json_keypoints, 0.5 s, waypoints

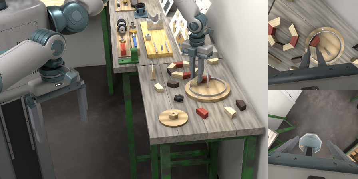R 442 -8 1080, 0 0 -100, 0 -100 0, 128. L 189 750 849, 0 0 -100, 97 24 0, 25. Base. Camera 1359 -376 1760, -71 48 -51, 59 81 -6
{"right": {"points": [442.2, -7.8, 1200.1, 442.0, 66.0, 1079.9, 442.0, -82.0, 1080.2]}, "left": {"points": [188.5, 751.0, 968.8, 210.5, 755.9, 848.8, 167.0, 745.1, 848.8]}, "base": [0.0, 0.0, 0.000]}

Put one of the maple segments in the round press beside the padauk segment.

{"right": {"points": [442.3, -7.2, 1200.2, 442.0, 66.5, 1080.0, 442.1, -81.5, 1080.4]}, "left": {"points": [188.0, 751.6, 963.9, 198.1, 753.4, 844.0, 178.6, 748.9, 843.9]}, "base": [0.1, 0.3, 0.000]}
